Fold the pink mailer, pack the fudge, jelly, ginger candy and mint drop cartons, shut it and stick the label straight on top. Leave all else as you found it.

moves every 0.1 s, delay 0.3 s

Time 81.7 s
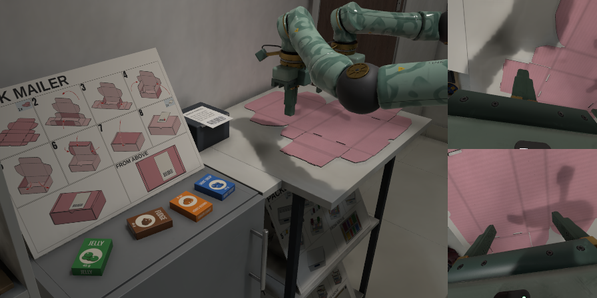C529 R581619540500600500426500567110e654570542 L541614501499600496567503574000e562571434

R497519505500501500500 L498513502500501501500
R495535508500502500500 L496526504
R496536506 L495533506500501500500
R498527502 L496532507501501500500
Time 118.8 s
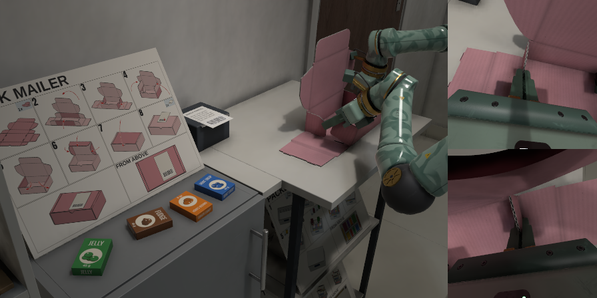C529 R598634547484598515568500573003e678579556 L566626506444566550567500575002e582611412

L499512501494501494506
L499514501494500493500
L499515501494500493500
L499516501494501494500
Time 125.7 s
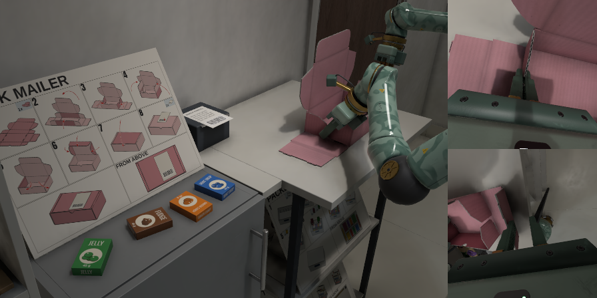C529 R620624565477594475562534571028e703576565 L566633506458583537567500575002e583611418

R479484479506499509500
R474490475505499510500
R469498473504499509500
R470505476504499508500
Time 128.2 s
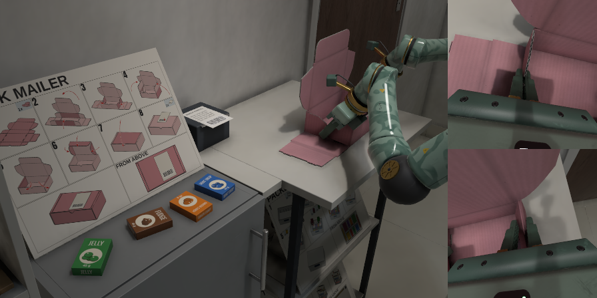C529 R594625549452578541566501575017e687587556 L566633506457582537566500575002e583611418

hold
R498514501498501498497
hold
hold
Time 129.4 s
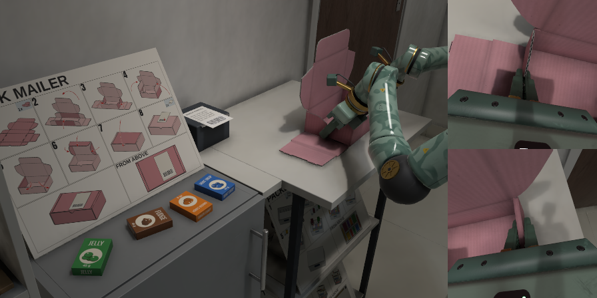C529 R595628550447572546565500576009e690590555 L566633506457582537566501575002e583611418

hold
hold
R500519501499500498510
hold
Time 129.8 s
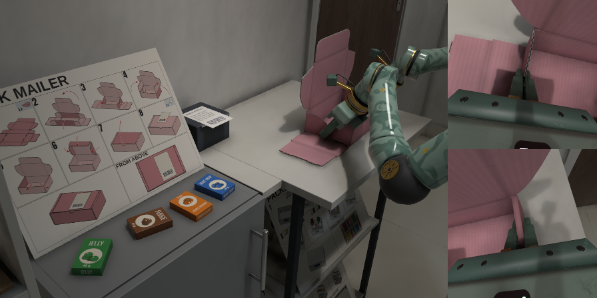C529 R595629550448573545566500575009e690590555 L566633506457582537566501575002e583611418

R500516502
R499514503501501500500
R499513503
R499512503502501502491
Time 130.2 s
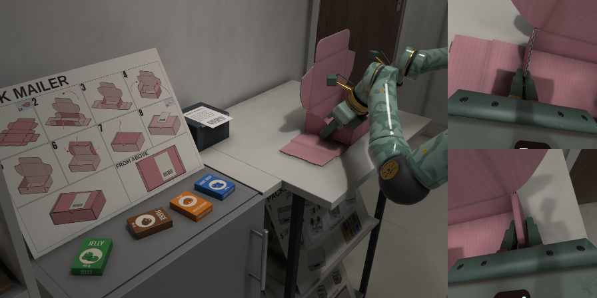C529 R595631550449575543565500576019e690590555 L566633506457582537566501575002e583611418

hold
hold
hold
hold
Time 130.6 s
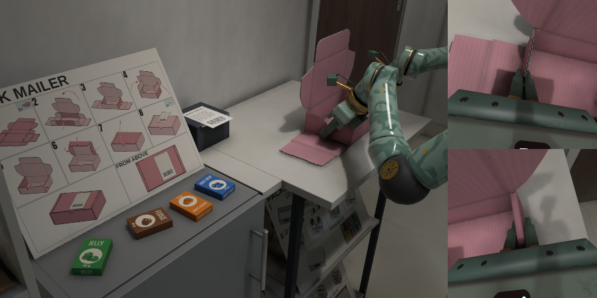C529 R595631550451576542565501576011e689590555 L566633506457582537566501575002e583611418

R499505504503501502495
R499499504503501502495
R498497503
L501499500
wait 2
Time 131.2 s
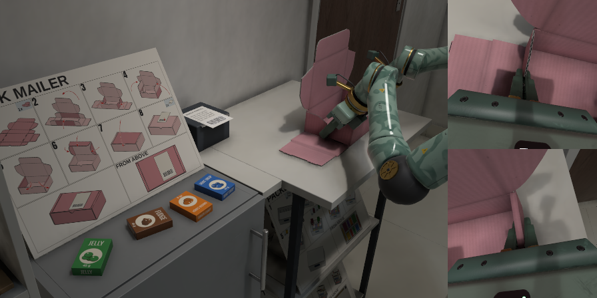C529 R595631550451576542566500575009e689590555 L566633507457582537566501575002e583611418

R499503501
R499507501
R500509501
R500510502
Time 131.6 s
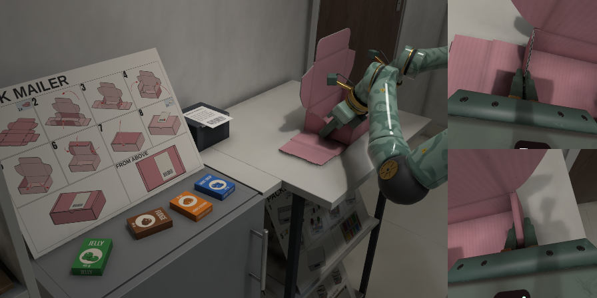C529 R595631550450575543565500576009e690590555 L566632507456582538566501575002e583611418

R500510502
hold
hold
R500514502502501502510
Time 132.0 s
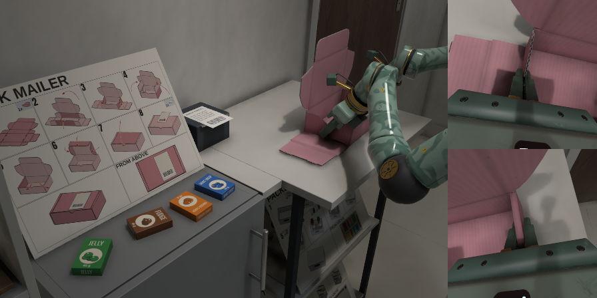C529 R595631550451576542565500576009e689590555 L566632507457582537566501575002e583611418

R500517502
R500518502
hold
R500518502503502502504
hold
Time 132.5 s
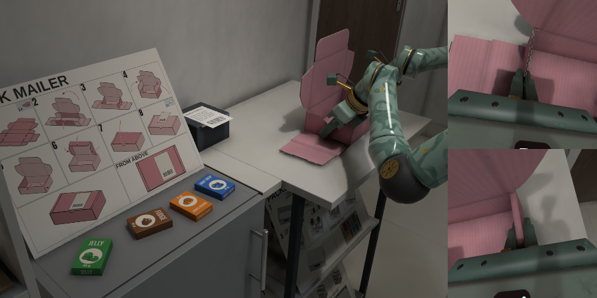C529 R595631550450576542565501576009e689590555 L566632507457582536566501575002e583611418

R500516502502501503497
R500516502503501503500
hold
R500516502503501503497
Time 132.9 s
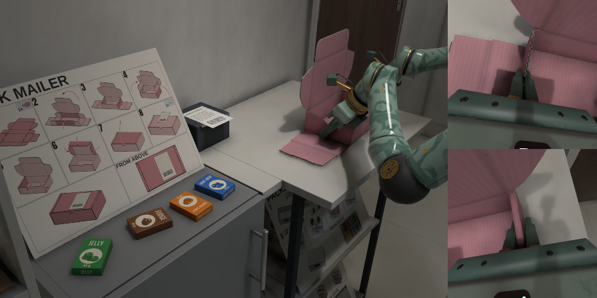C529 R595632550451577542565500576010e689591555 L566633507457582537566501575002e583611418

hold
hold
R500511502 L501498501500502499514
R500507502e502502499 L501495501500502499522
L500486501
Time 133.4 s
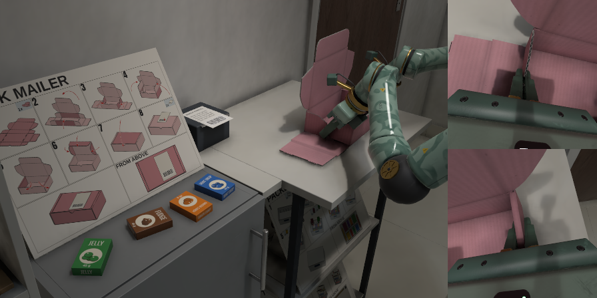C529 R595632550451577541565500576009e689591555 L566632507457582536566501575002e583611418

L499477500500500498500
L499467496495499493500e498491519
R499507502 L498463491489500488486e495485528
L489472482486500485500e477473514
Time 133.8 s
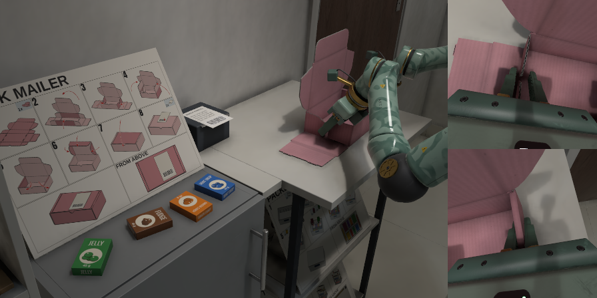C529 R595632550451577542565500576009e689590555 L566628507458583537567501574024e583610419

L478486472485500484487e459461492
L470501464485499485500e456458475
L468511463487499486500e465466470
L468518464489499489500
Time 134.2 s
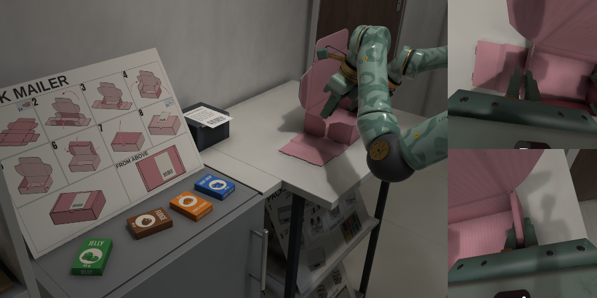C529 R595632550451577542566500575009e689590555 L565616503470592527567500574010e579604426

L470523466490499491500
L471525467491499493500
L473525470492499494500
L484524483495500496500
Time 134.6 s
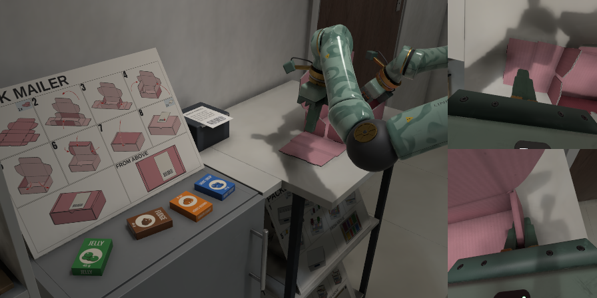C529 R595632550452577542566500575009e689590555 L552619488489599509567501575000e564591415

L496522496
L502517503e509512505
L503512504
L505507507
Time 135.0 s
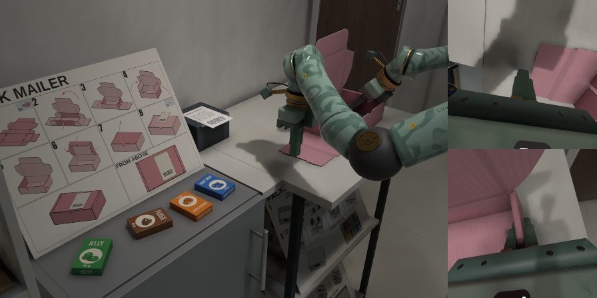C529 R595632550452577542566500575009e689590555 L542630476498600498566503575000e564592410

L507503509
L506500508
L503501505500500500500
hold
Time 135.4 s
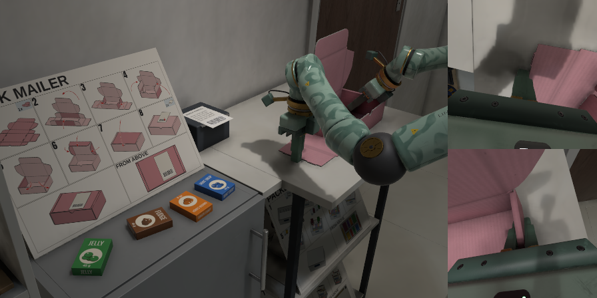C529 R595632550452577542566500575009e689590555 L543635477498600498566503575000e567595411

hold
L503498504
L502496504501499499500
L502492504
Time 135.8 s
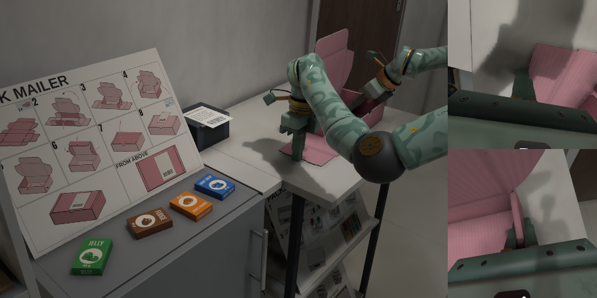C529 R595632550452577542566500575009e689590555 L544635478497600497566505575000e567595413

L504488504
L505485506
L507483508
L510481511502500498500
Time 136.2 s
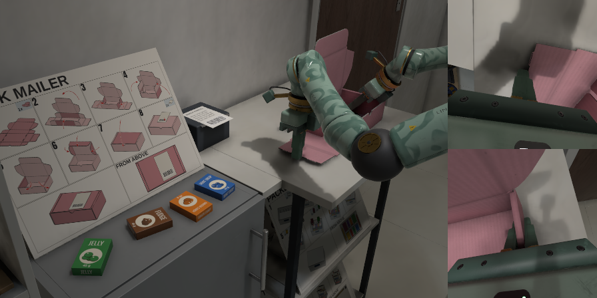C529 R595632550452577542566500575009e689590555 L544633479497600497565505576000e566594413

L513481514504500496500
L515484518505500496500
L515487517505500496500e501498509
L506491505506500494500e501503497
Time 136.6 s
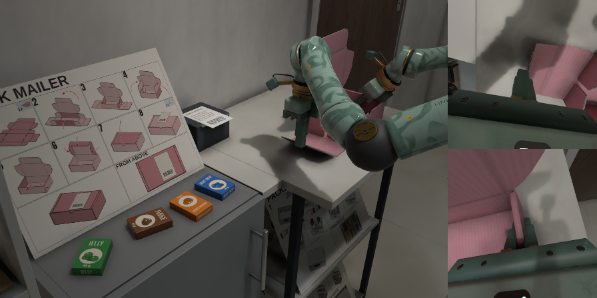C529 R595632550452577542566500575009e689590555 L546625481498600498565503576000e564590414

L493497490508501492500
L484510481510500491500
L482522480511500491500
L488528487509500492500
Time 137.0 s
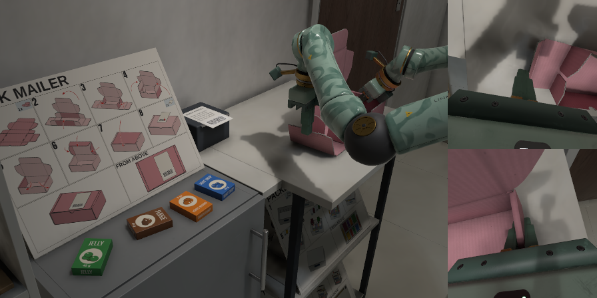C529 R595632550452577542566500575009e689590555 L549620484505600506566493575000e563588415

L497525497507500494500e514521494
L504515506506500495500
L507504509504500497500
L509492511503500498500
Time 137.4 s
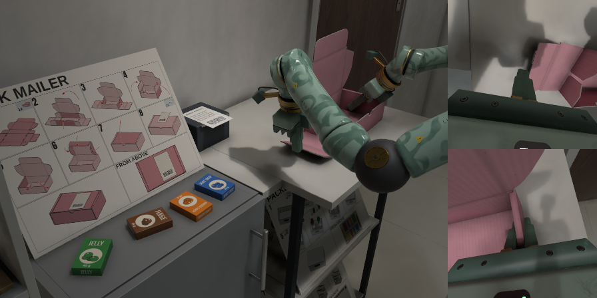C529 R595632550452577542566500575009e689590555 L544629478517597519564474573000e566595406

L510484512502500498510
L512482513
L511483513501500500528
L508486511503500503500
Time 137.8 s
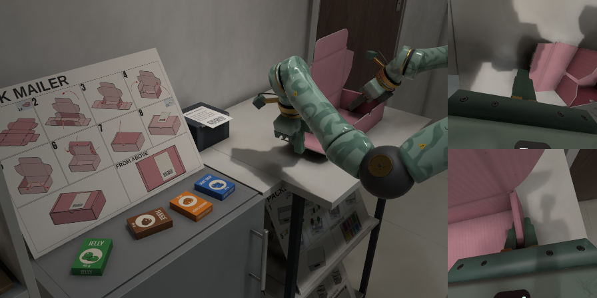C529 R595632550452577542566500575009e689590555 L546629481521594525562467571000e569599406

L508490510505500505520
L509489512506500506500e506507503
L512486516506501507512
L515485521507501507500
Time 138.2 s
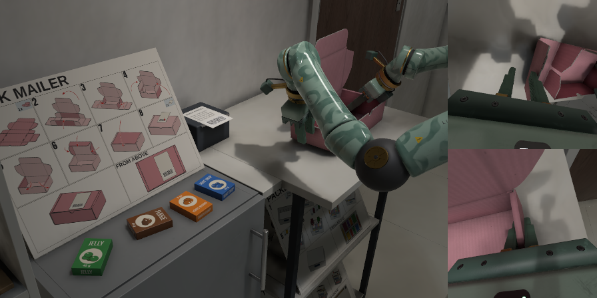C529 R595632550452577542566500575009e689590555 L550622485519594528563466570043e567596408

L519486526509500507500
L522493531509500506500
L523501534508501506500e519517521
L518508531507501506500e522518519
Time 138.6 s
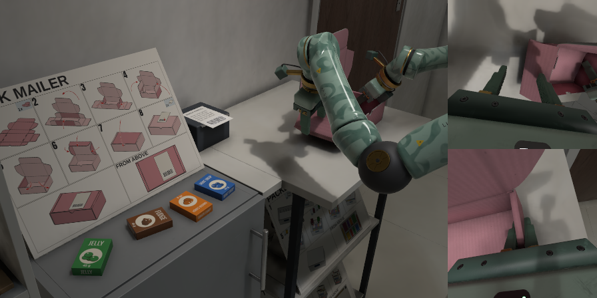C529 R595632550451577542566500576009e689590555 L556616492510592538567466566059e569599410

L511511525506501507479e520516512
L507508517504500508500e514511508
L505503512502499508500
L503501507
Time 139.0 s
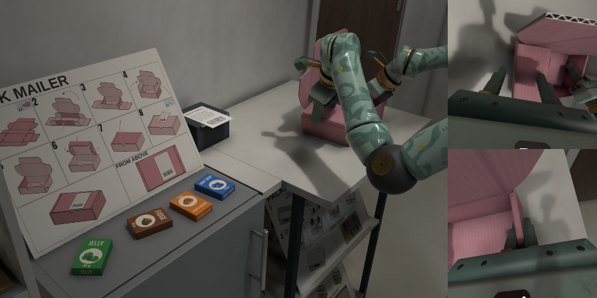C529 R595632550452577542566500575009e689590555 L564617505502588548570465562060e576605418

L500500503501499501500
L499501501
hold
hold
